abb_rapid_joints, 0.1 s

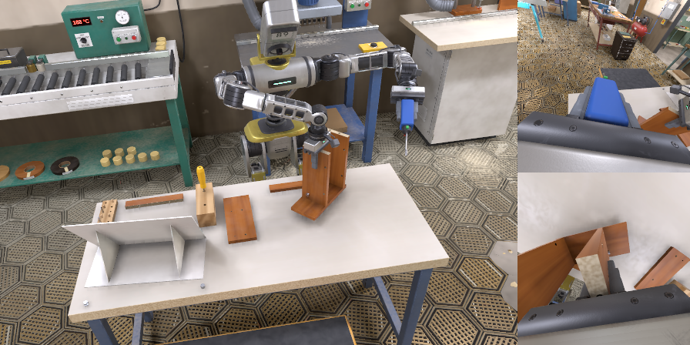R joints 109 3 -111 84 -69 74 35, 434 36 226, 1 -2 -100, 62 -78 2, 16. L joints 91 90 -77 114 -82 37 -2, 503 339 404, 82 -40 -41, -44 -90 0, 42. Torso joints 465. Base. Camera 1637 -407 1194, -78 14 -62, 23 97 -7
T_ROB_R: MoveAbsJ [109.3,3.5,-111.2,83.8,-68.7,74.3,35.1], vmax, fine, tool0;
T_ROB_R: g_MoveTo 15.8;
T_ROB_L: MoveAbsJ [91.3,90.3,-77.0,114.2,-82.1,37.2,-1.9], vmax, fine, tool0;
T_ROB_L: g_MoveTo 41.8;
Set_torso [464.7];
Set_base [0.0,0.0,0.0];

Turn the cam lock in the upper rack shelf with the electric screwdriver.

T_ROB_R: MoveAbsJ [107.8,4.6,-109.1,82.9,-69.4,75.7,20.6], vmax, fine, tool0;
T_ROB_R: g_MoveTo 0.0;
T_ROB_L: MoveAbsJ [91.3,90.4,-77.0,114.4,-82.1,37.0,-1.9], vmax, fine, tool0;
T_ROB_L: g_MoveTo 31.7;
Set_base [-0.1,0.0,0.0];
